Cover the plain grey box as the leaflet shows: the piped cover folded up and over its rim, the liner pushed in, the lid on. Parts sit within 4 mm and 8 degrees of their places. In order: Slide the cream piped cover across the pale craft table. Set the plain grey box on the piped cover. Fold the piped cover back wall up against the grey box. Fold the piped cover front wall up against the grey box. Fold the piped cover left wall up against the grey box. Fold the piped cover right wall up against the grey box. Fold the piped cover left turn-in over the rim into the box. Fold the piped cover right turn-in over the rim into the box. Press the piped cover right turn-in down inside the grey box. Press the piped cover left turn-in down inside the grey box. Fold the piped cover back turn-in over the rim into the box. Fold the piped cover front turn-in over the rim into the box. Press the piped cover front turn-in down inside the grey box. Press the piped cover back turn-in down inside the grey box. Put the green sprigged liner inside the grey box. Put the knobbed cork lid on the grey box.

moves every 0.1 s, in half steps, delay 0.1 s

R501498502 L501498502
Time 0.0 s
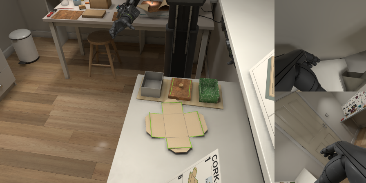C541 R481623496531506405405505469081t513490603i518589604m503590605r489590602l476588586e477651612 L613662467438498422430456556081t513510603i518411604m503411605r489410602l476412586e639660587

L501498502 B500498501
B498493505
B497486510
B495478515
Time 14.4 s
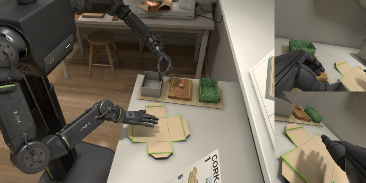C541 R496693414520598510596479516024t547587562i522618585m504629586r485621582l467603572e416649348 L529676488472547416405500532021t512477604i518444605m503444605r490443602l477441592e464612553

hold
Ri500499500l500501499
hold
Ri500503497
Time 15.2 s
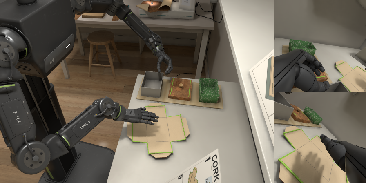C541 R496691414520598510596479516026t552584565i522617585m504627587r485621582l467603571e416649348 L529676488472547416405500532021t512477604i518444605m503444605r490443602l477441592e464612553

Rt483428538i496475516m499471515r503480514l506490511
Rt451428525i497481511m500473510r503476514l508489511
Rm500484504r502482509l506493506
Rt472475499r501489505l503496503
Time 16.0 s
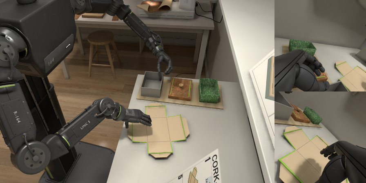C541 R496691414520598510596479516081t513490603i517588605m503590605r489590602l476588586e416649348 L529676488472547416405500532019t512477604i518445605m503445605r490444602l477443592e464612553

L496548498t500495499i500503499m500502499
L496556498t500501500i500501500m500501500
L497556500i500499500
L496552498
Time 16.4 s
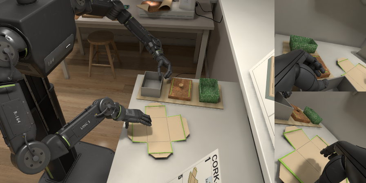C541 R496691414520598510596479516081t513489603i517588605m503590605r489590602l477588586e416649348 L529684488472547416405500532014t513474604i518447605m503446605r490445602l477444592e465617550

L496536498i500499500
hold
hold
Lt500499500i500502500m500502500r500503500l500503500
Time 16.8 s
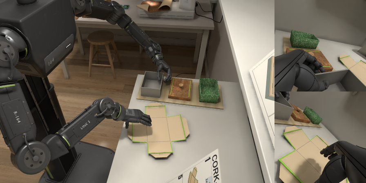C541 R496691414520598510596479516081t513490603i517588605m503590605r489590602l477588586e416649348 L529689488472547416405500532017t513475604i518446605m503446605r490445602l477444592e466622547

Lt500497500i500504500m500504500r500505500l500505500
Li500504500m500505500r500505500l500505500
Lt500497500i500504500m500505500r500505500l500505500
Lt500497500i500504500m500505500r500505500l500505500
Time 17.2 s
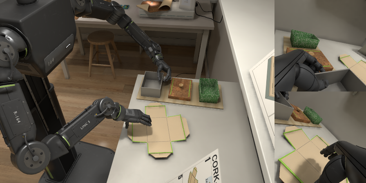C541 R496691414520598510596479516081t513490603i517588605m503590605r489590602l477588586e416649348 L529690488472547416405500532010t513473604i518449605m503451605r490450602l477449592e466622547

L497498500t500497500i500504500m500505500r500505500l500505500
Lt500497500i500505500m500505500r500505500l500505500
Lt500497500i500505500m500504500r500504500
Lt500497501i500505500m500501500
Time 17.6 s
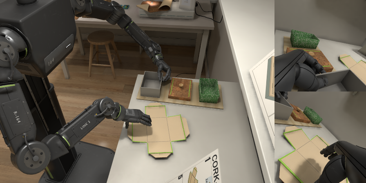C541 R496691414520598510596479516081t513490603i517588605m503590605r489590602l477588586e416649348 L529690488472547416405500532002t513470604i518454605m503456606r489456602l476455592e466622547

Lt500497499i500502499m500501499r500504500l501504500
Lt501490496i499504497m500503498
Lt501484493i499507496m500505497r501503498
Lt502483493i499507496r501504498l500501500
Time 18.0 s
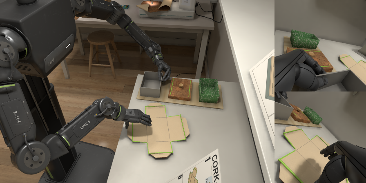C541 R496691414520598510596479516081t513490603i517588605m503590605r489590602l477588586e416649348 L529690488472547416405500532000t513469604i517457605m503457605r489459603l477459592e466622547

Lt501483493i500509496m501505498l500501500
Lr500502499
Lr500503499
hold
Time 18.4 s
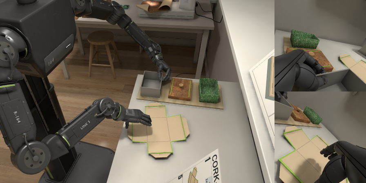C541 R496691414520598510596479516081t513490603i517588605m503590605r489590602l477588586e416649348 L529690488472547416405500532000t513468604i518457605m504458605r489459602l477460592e466622547

hold
R494496487509500491500 L500470493
R490494475517502483500 L501448480500502500500
R483492458527504476500 L505444445498504501500i498508497r501504498
R475490447532508473500 L509456405500508503500
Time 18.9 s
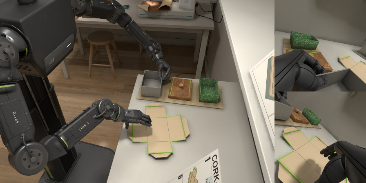C541 R496691413523596513596475515081t513490603i517588605m503590605r489590602l477588586e414648346 L529687487472547416405500532000t513468604i519457605m504458605r489459603l477460592e466620548

R475490444534508469500 L509474374500504503500
R478490447535506466500 L508486358498498501500
R481492455535504466500 L503494351498490501500
R482494461535502463500 L497498350500484500500
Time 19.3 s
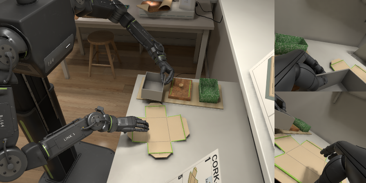C541 R494689405539588528591458505081t513490603i517588605m503590605r489590602l477588586e399648343 L530682471469546417406499534000t513468604i517456605m504458605r489460602l477460592e470620545

R484496467535500463500 L495500350500480500500
R485500469534500461500 L492500349502476499500
R485502469534500461500 L490502350502474499500
R485504469532500463500 L489502356502472499500
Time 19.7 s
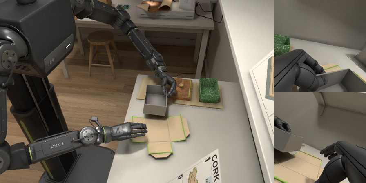C541 R493687401554571544581441496081t513490603i517588605m503590605r489590602l477588586e384653352 L531682447477546414403499525000t513468604i517457605m504458605r489460602l477460592e473627537

R486504473529500468500 L490502378502476499500
R488504479523502474500 L490502402502480499500
R491502487516502484500 L493500439
R495500493 L496498466
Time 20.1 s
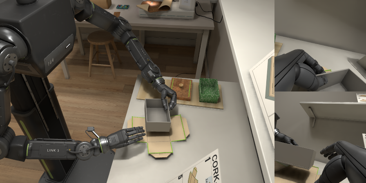C541 R491687397565553554569429486081t513490603i517588605m503590605r489590602l477588586e377658370 L530682427489547412401500513000t513468604i517456605m504458605r489460602l477460592e475636527

hold
hold
hold
hold
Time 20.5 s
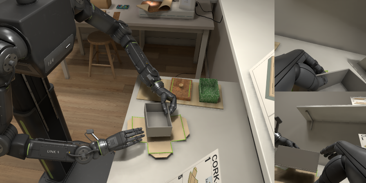C541 R491687396567548556567427483081t513490603i517588605m503590605r489590602l477588586e377659373 L530682422491547412400500510000t513468604i517456605m504458605r489460602l477460592e475638524

hold
hold
L498500501
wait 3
L500520500498502494500m500503498r501504498
L503540500498506490500
L503550500498506490500
L503546500500504493500t500487495i500507497m500503499r501503499
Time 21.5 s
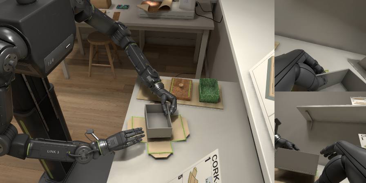C541 R491687396567548556567427483081t513490603i517588605m503590605r489590602l477588586e377659373 L530685422491547412401502511000t513468604i517456605m504458605r489460602l477460592e473641522

L500530500t500496499i500502499m500501500r501501500
L497516500t500501500i500499500m500499500r500499500
Lt500501500i500499500m500499500l500498500
Lt500501500i500498500m500498500r500498500l500497500
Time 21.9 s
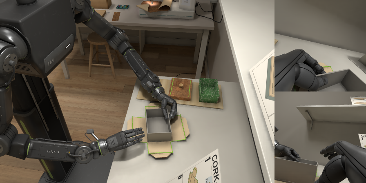C541 R491687396567548556567428483081t513490603i517588605m503590605r489590602l477588586e377659373 L531691422491547412401505513000t513469604i517456605m504457605r489460603l477460592e470645519

Lt500502500i500497500m500497500r500497500l500497500
Lt500506500i500493500m500492500r500492500l500494500
Lt499509500i500492500m500491500r500485501l500487500
Lt499509500m500493500r500489500l500490500
